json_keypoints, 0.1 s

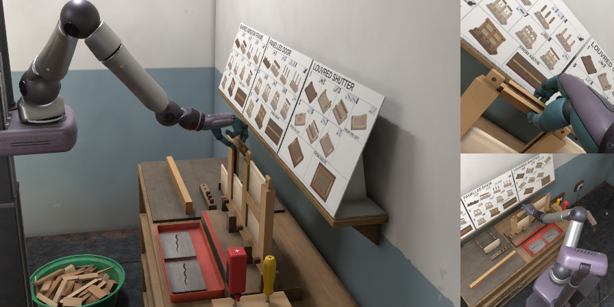R 624 -215 1107, 57 -6 -82, 82 4 57, 19, tips 16 31 125, 23 66 124, 3 65 123, -10 40 66, -22 39 59. Camera 156 -1708 1653, 27 90 -35, 96 -28 3
{"arm": {"points": [555.8, -208.5, 1205.4, 608.1, -215.9, 1095.9, 640.3, -214.2, 1118.1], "thumb": [16.1, 30.9, 124.7], "index": [22.6, 65.5, 124.0], "middle": [3.5, 64.7, 123.0], "ring": [-9.7, 39.9, 65.9], "little": [-21.7, 39.1, 59.5]}}

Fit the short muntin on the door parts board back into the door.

{"arm": {"points": [559.6, -213.3, 1199.6, 617.9, -215.8, 1094.1, 638.3, -215.3, 1108.2], "thumb": [16.8, 44.1, 121.3], "index": [21.5, 59.3, 122.3], "middle": [3.9, 58.6, 120.7], "ring": [-9.7, 39.9, 66.0], "little": [-21.3, 39.1, 59.1]}}
